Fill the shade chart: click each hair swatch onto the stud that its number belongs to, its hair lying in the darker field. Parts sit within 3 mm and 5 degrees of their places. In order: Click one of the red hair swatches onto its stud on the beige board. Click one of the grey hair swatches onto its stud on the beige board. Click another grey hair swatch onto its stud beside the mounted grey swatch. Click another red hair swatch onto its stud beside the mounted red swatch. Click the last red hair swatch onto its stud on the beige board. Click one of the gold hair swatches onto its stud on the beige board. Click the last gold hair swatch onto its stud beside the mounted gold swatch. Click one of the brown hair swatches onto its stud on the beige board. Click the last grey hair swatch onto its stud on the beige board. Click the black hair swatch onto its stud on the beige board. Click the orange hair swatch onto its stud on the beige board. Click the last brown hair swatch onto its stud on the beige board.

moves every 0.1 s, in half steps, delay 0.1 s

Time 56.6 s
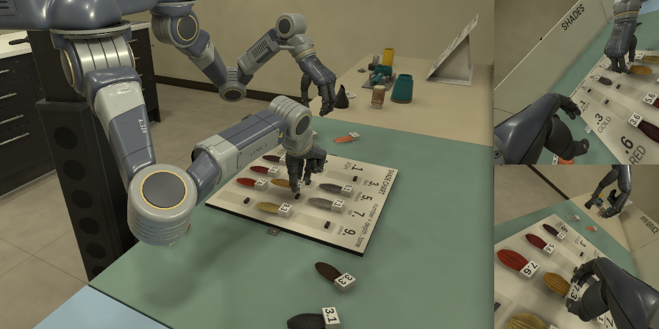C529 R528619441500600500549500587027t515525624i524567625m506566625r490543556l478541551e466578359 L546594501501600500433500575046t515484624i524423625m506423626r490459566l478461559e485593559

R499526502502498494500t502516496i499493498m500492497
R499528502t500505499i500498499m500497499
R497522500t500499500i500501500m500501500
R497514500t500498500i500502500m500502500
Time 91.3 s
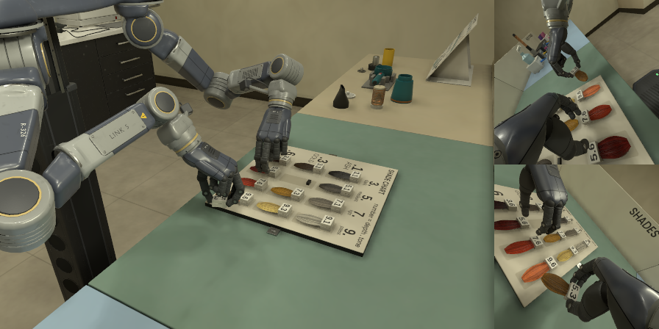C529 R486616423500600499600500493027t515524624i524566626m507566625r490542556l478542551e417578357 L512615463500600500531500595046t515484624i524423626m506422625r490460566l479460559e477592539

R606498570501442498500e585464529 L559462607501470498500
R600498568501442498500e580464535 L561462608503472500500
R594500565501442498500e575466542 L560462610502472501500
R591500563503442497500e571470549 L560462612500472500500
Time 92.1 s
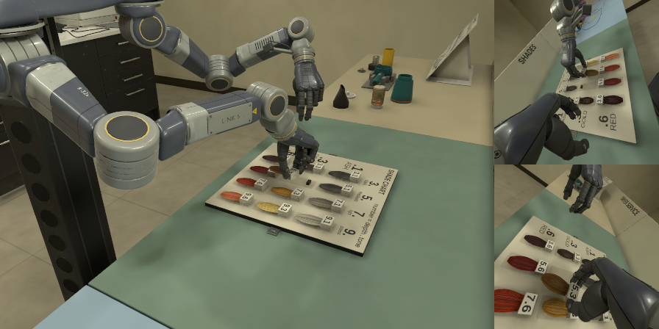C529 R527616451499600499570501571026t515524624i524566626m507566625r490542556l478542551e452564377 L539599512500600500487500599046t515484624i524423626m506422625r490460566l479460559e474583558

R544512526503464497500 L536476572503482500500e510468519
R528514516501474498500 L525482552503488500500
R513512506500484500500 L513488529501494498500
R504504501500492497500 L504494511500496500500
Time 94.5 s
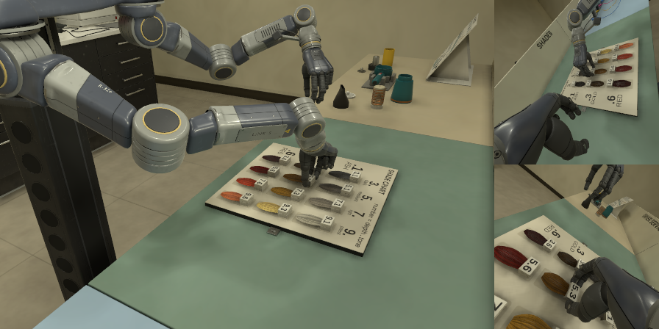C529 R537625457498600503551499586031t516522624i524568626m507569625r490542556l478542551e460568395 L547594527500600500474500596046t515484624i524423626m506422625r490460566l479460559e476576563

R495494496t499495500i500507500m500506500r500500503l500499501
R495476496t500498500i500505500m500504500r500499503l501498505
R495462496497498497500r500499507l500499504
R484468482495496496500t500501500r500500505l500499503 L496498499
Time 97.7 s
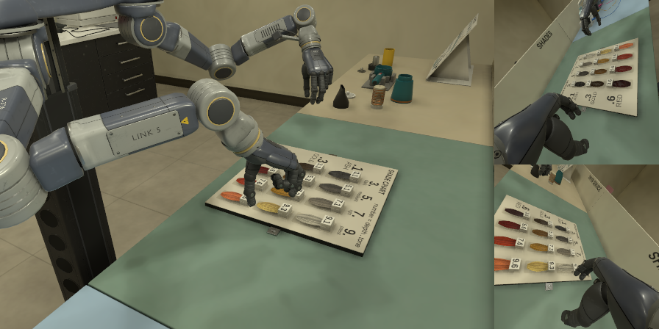C529 R507600400501600500591499542068t515505625i523588625m506589626r490540566l478539559e419561350 L547594527500600500474500596046t515484624i524423626m506422625r490460566l479460559e475576563

R461472431499522502500
R471480450499516502500
R483488473500508500500
R490494487500504500500
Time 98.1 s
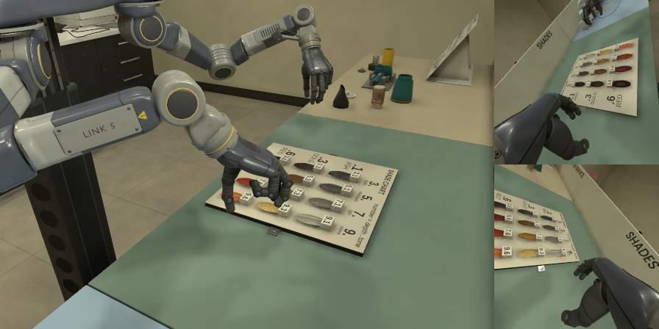C529 R500595386500600500596500528068t515505625i523588625m506589626r490540566l478539559e406559346 L547594527500600500474500596046t515484624i524423626m506422625r490460566l479460559e475576563

hold
R498498499
hold
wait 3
R499500502
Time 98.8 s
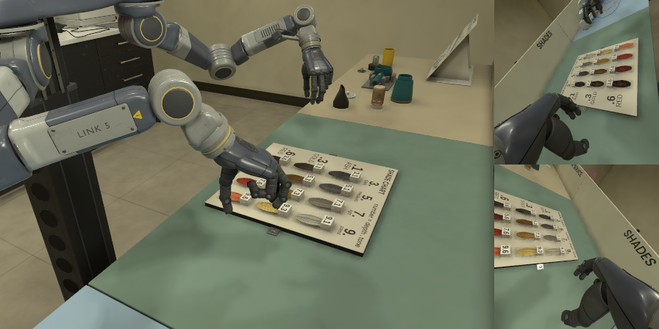C529 R499595385500600500596500527068t515505625i523588625m506589626r490540566l478539559e404559346 L547594527500600500474500596046t515484624i524423626m506422625r490460566l479460559e475576563

hold
R499500502
hold
hold
hold
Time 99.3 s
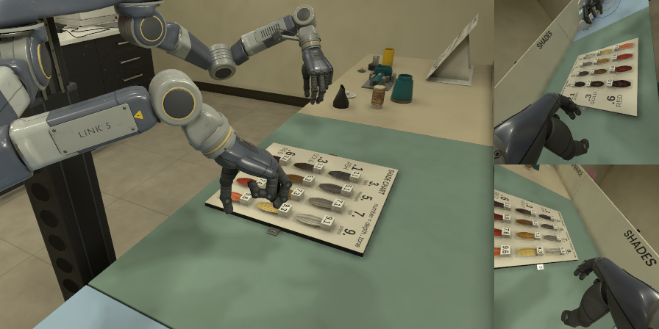C529 R499595385500600500596500527068t515505625i523588625m506589626r490540566l478539559e405559346 L547594527500600500474500596046t515484624i524423626m506422625r490460566l479460559e475576563

hold
hold
hold
hold
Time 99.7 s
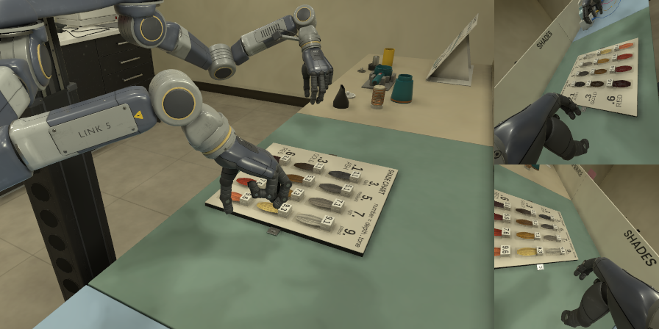C529 R499595385500600500596500527068t515505625i523588625m506589626r490540566l478539559e405559346 L547594527500600500474500596046t515484624i524423626m506422625r490460566l479460559e475576563

done
